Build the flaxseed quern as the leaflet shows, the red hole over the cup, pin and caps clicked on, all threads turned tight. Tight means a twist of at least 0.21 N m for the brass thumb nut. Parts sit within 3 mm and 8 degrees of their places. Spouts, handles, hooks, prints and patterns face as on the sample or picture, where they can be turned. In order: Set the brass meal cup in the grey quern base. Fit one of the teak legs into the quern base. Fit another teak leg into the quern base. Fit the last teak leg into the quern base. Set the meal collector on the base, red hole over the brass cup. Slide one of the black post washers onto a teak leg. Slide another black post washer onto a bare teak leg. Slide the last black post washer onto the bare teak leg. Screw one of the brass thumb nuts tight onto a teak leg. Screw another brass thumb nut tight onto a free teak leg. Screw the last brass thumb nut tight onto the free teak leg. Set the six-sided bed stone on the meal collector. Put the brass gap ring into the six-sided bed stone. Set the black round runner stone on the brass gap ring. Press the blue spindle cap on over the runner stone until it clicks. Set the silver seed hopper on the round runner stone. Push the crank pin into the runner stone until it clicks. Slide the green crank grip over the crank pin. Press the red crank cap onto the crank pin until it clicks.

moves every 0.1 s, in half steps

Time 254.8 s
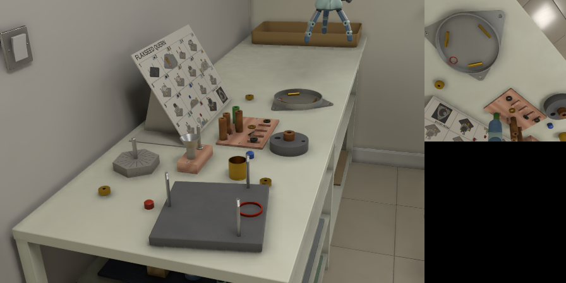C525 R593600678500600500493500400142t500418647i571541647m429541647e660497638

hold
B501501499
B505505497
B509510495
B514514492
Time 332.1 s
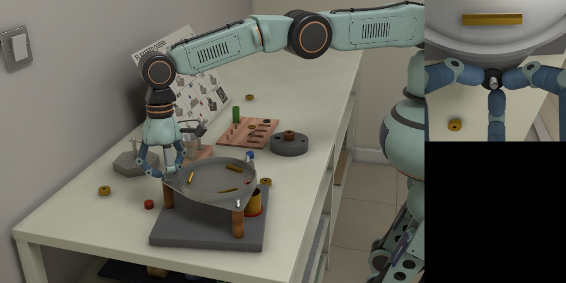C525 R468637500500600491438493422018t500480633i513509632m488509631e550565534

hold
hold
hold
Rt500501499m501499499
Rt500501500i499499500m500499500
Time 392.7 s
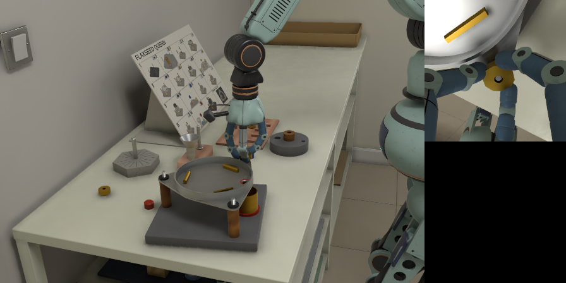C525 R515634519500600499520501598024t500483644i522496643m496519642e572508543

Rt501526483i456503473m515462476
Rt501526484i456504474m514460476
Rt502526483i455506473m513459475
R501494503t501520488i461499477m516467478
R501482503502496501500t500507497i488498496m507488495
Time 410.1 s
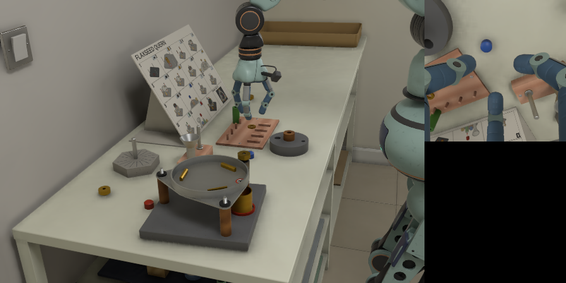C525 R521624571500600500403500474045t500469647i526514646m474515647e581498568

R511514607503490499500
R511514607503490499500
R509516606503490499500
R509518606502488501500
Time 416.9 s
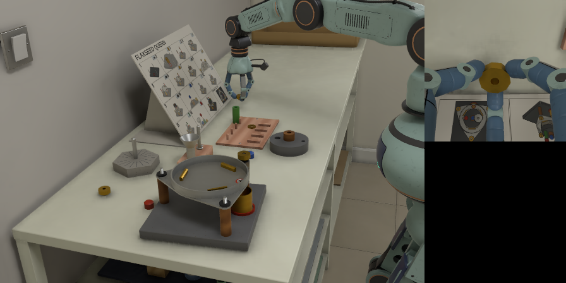C525 R517650674500600500424500435025t500480646i518510645m482510645e571565609

hold
Rm515489492
hold
hold
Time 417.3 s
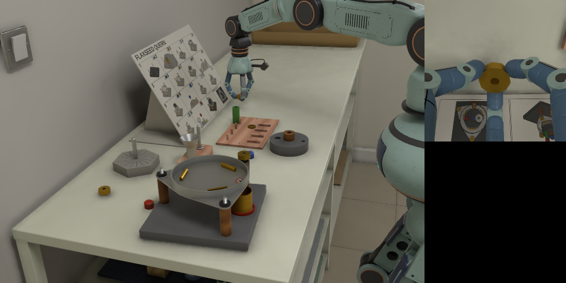C525 R517650674500600500424500435025t500480646i518510645m482510645e571565609

R494484465500490500500
R490466428500480500500
R489456409500472500500
R490460407500468500500
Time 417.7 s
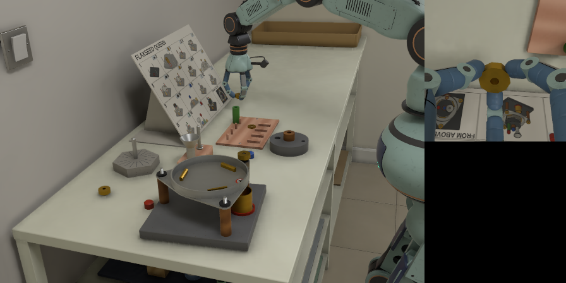C525 R516645662499600501433500425025t500480646i518510645m482510645e569545603

R486464407500464500500
R483464408498462499500
R481466407499464497500
R479468406499464497500t500514494i486488492m515489492
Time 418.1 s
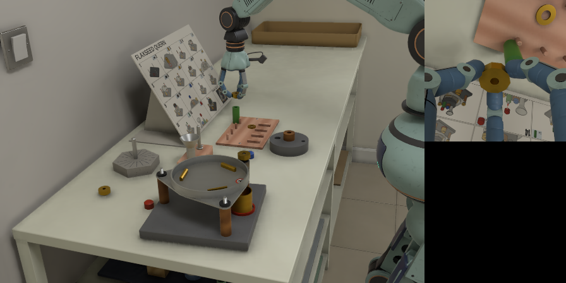C525 R513638644499600501453500412025t500480646i518510645m482510645e567528591

R478470405498464499500
R478472408498464499500
R477472407498462499500
R475474406500462500500
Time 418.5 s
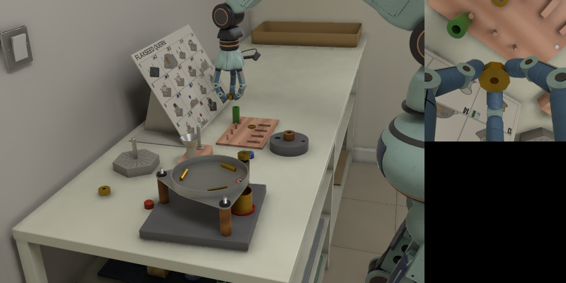C525 R508631624500600501479501402025t500479646i518509645m482510645e566518580

R473476405500464500500
R473476405498464499500
R472478406498464499500
R472480406500464500500
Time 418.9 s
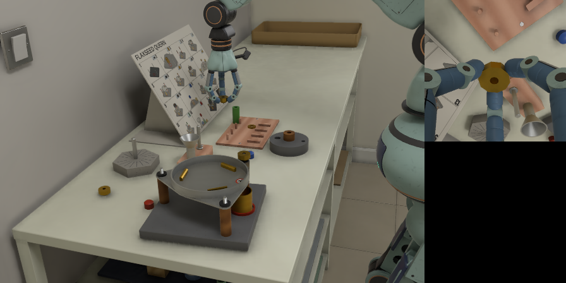C525 R501626600500600501511501401025t500479646i518509645m482509645e565512568

R472482406500464500500i485490491m513489492
R470482405497462501500
R469486407498464499500
R469488405500464500500
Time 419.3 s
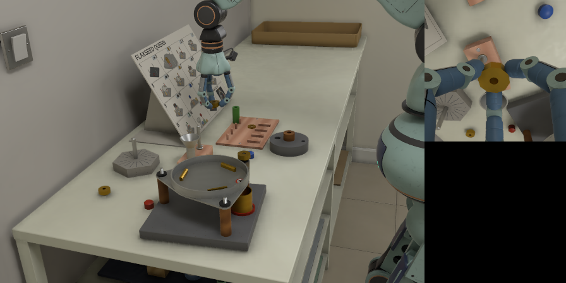C525 R495622580500600501538501407025t500479646i518509645m482509645e563509558

R469488405500462500500
R469490407498464499500
R466492405498464499500
R466494405499464502500
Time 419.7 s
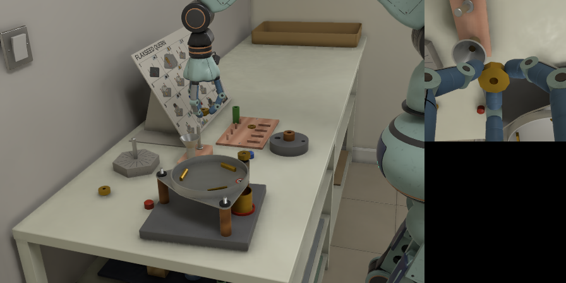C525 R488620559500600501562501421025t500479646i518509645m482509645e561509548

R466496405499464502500
R466498405500464500500
R466502405500464500500
R464504404499462502500
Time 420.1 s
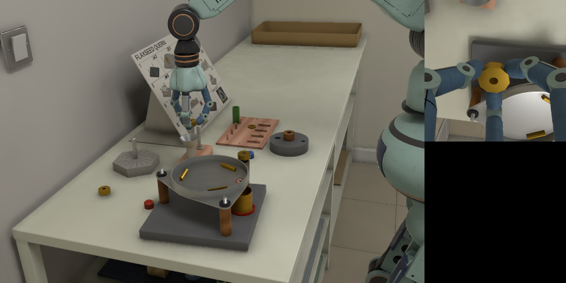C525 R480619538500600501581501442025t500479646i518509645m482509645e556513538

R466508405497464501500t500515493i486489492
R467512408498464499500
R465520407500462500500
R466524410499464502500
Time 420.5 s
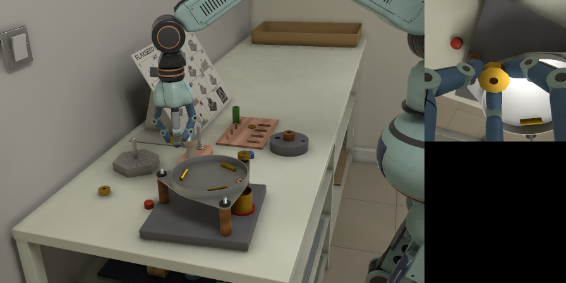C525 R474621520500600501593500463025t500479646i518509645m482509645e551521528

R473526425499472502500
R481526444500484500500
R490518469500492500500
R497506489
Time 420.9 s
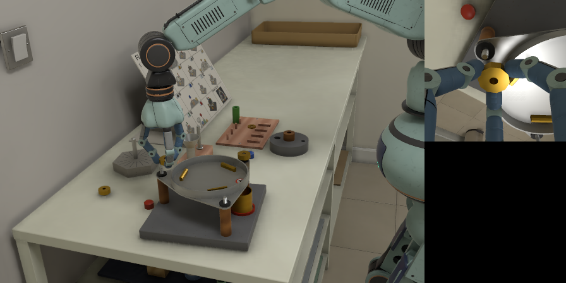C525 R469627504500600501598500481025t500479646i518509645m482509645e547530522

R500498500499500502500
hold
R499500502
R490504510499500502500
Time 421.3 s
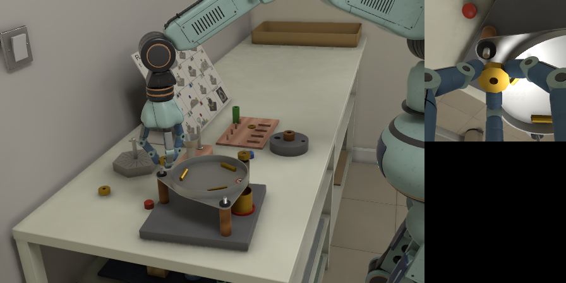C525 R469627504499600500598501481025t500479646i518509645m482509645e547530522

R478510522500500504500
R481512517500500504500
R492512502
R500512496i487489493
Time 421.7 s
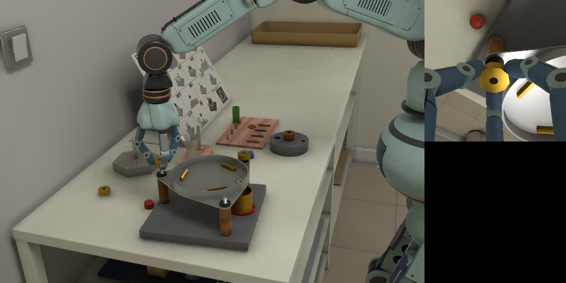C525 R465630507497600500598503481025t500479646i518509645m482509645e546532523

R500514496
R501514498
R500514500
hold
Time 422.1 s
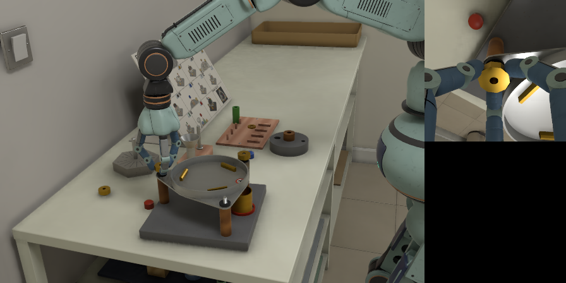C525 R465633506497600500598503481025t500479646i518509645m482509645e545534523

R500502500
hold
hold
R500500500500508500500
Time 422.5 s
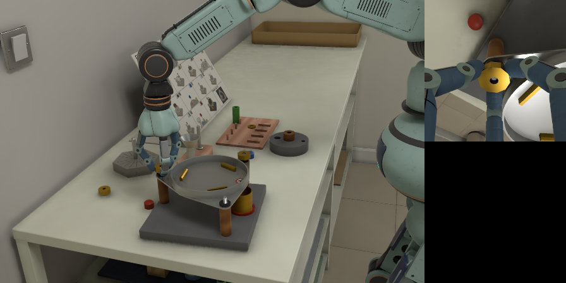C525 R465633506497600500598503481025t500479646i518509645m482509645e545534523

R500500500500522500500
R500502500498556499500
R500502500496588500500
R500500500496602500500
